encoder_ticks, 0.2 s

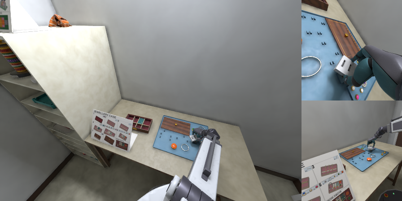R joints 52 71 23 37 -53 -70, 457 -358 82, 0 0 -100, 100 1 0, 26, tips 15 14 122, 15 77 123, 7 32 70, -8 29 64, -17 31 56. Torso joints 703. Base. Camera 37 151 934, 76 -17 -63, -22 -98 0
2634,2859,23,2467,1450,1249,26,15,14,122,15,77,123,7,32,70,-8,29,64,-17,31,56,703,0,0,2048

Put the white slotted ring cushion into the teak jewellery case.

2615,2868,18,2463,1445,1257,10,16,33,118,17,57,120,7,33,70,-8,29,63,-17,31,58,703,0,0,2048
